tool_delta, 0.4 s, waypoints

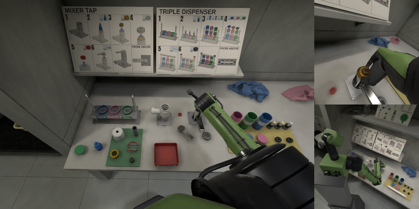R 240 669 486, -14 97 20, 81 0 59, 22, tips 15 21 124, 15 72 125, 7 43 74, -10 40 66. Base. Head -25 53. Camera 787, 0 80 60, 100 0 0

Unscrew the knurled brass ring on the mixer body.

R502500501502474474483t500506500i501492499m499500500r500500500 B500500500
